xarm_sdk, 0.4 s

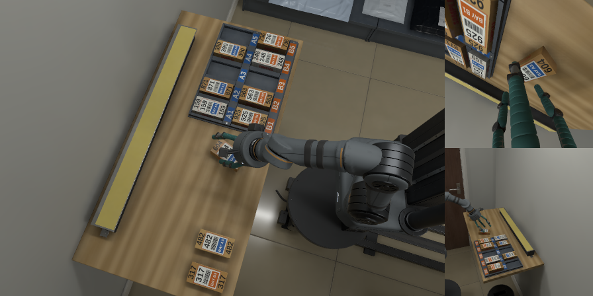R 545 1 7, 48 -29 -83, -71 43 -56, 80. Camera 516 374 1028, 3 -34 -94, -99 -10 0
arm.set_servo_cartesian([544.6, 1.1, 7.2, -145.8, 0.1, -121.1])
arm.set_gripper_position(529)

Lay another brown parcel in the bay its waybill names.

arm.set_servo_cartesian([544.9, 1.2, -3.0, -145.7, 0.0, -121.1])
